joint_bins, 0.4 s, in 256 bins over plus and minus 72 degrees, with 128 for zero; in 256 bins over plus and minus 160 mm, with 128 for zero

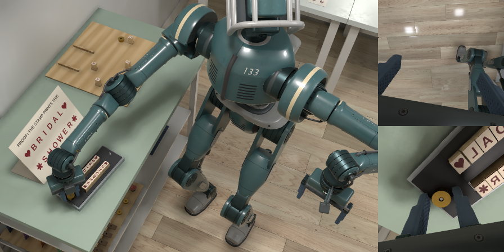R joints 67 13 -50 28 -130 84 123, 633 -250 38, 1 0 -100, -91 41 -1, 34. L joints -42 84 68 120 100 -115 27, 296 433 302, 0 0 -100, 0 -100 0, 110. Torso joints 381. Base. Camera 1044 499 1456, -50 -35 -79, -63 78 5

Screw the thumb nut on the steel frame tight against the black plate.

128 128 126 129 129 128 39 79 128 128 128 128 128 128 128 255 128 128 128 128
